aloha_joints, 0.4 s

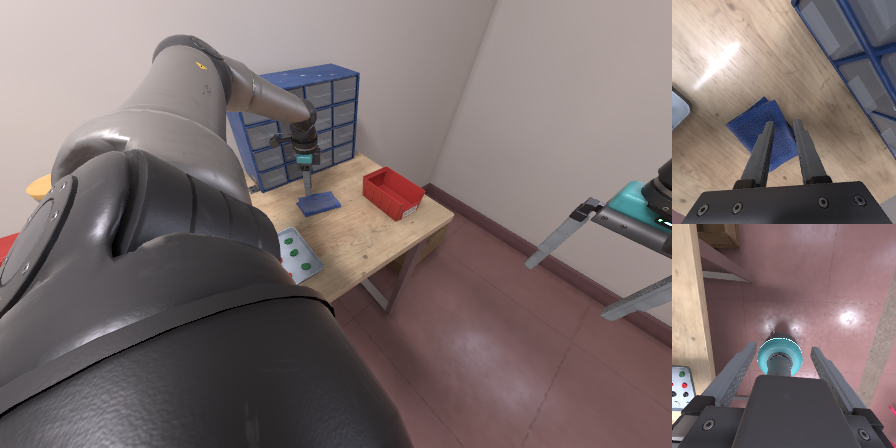R joints 94 18 -83 93 -86 98 -105, 401 5 989, 0 0 -100, 0 -100 0, 80. L joints -55 105 17 66 113 -58 -56, 317 584 825, 1 6 -100, 58 81 5, 27. Torso joints 211. Camera 56 65 1262, 40 56 -72, 82 -58 0
[-0.965, 1.834, 0.298, 1.155, 1.974, -1.007, -0.970, 0.34, 1.639, 0.321, -1.445, 1.619, -1.499, 1.714, -1.835, 1.00, 0.211]

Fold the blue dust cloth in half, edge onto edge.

[-1.083, 1.874, 0.357, 1.067, 2.137, -0.970, -0.750, 0.34, 1.639, 0.321, -1.445, 1.619, -1.499, 1.714, -1.835, 1.00, 0.211]
